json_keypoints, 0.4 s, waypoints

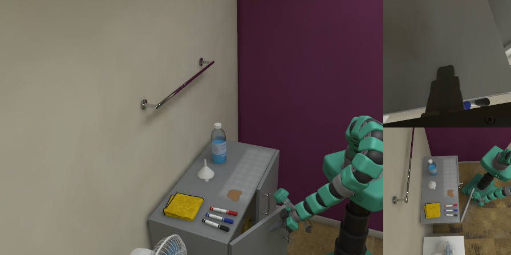R 554 69 869, 66 -34 -67, 46 89 0, 0. Camera 1211 1120 2082, -25 -84 -48, -95 32 -7
{"arm": {"points": [474.6, 110.3, 949.5, 549.0, 60.5, 869.0, 558.1, 78.3, 868.9]}}

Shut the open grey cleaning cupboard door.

{"arm": {"points": [482.4, 81.8, 949.2, 559.1, 35.5, 868.6, 567.4, 53.9, 868.5]}}
